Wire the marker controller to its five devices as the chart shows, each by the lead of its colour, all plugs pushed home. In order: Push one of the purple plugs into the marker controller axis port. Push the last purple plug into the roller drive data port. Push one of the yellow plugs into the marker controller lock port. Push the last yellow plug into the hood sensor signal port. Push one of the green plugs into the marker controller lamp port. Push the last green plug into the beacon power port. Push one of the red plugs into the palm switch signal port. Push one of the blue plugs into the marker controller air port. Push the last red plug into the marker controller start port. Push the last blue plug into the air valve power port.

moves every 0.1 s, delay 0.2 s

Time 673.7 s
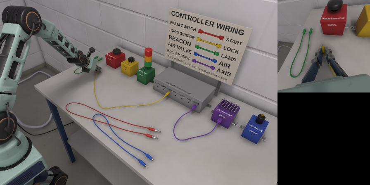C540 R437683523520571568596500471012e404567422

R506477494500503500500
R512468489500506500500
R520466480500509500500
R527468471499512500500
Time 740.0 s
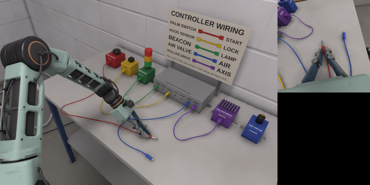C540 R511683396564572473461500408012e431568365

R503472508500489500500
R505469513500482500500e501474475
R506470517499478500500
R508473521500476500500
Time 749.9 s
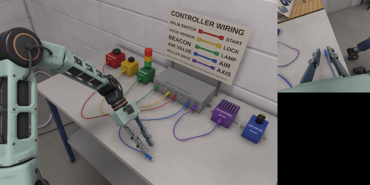C540 R511673370554570454435500424029e431562360

R500514500e504507506
R500510500
R500506500
R500504500
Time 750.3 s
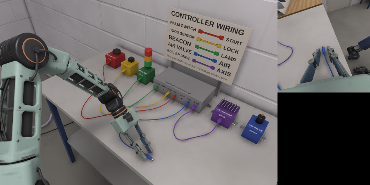C540 R511682370554570453435500424029e432566364

hold
hold
hold
R501502499
R502503499
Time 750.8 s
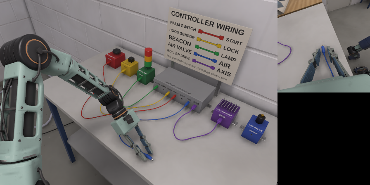C540 R511683370554570453435500424029e432567364

hold
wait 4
R502502499500500500490
R502501498500500500490
R501500498500500500473
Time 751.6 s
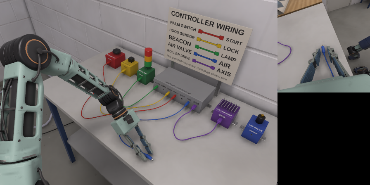C540 R511683370554570453435500424027e432567364

R500500499
hold
hold
hold
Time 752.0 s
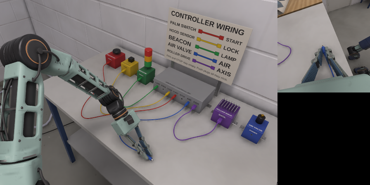C540 R511683369554570453435500424012e432567364

hold
R501494500
R504486501
R513476502500498500500
R525469503500496500500
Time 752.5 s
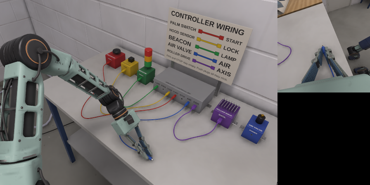C540 R511681369554570453435500424012e432565363

R540468504500492500500
R551472505500488500500
R556478505500483500500
R558484505500479499500
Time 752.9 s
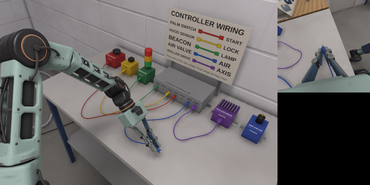C540 R525668371558570459442500418012e439559356

R558489505500476499500
R554493506500474499500
R550496506501473500500
R547498505501472500500
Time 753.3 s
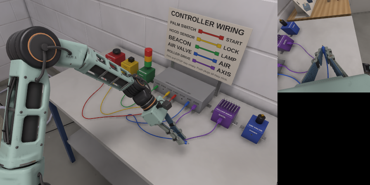C540 R550662374568570478470499405012e448556352

R544500505501472500500
R541501507501473500500
R540502507501473500500
R540503508500473500500e543506485
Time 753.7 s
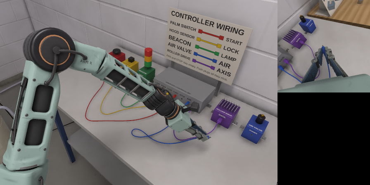C540 R571661376571570507511500401012e460556348

R541503509500473500500e547511484
R542503511501472501500e548518487
R542504513501474501500
R542505515501476500500
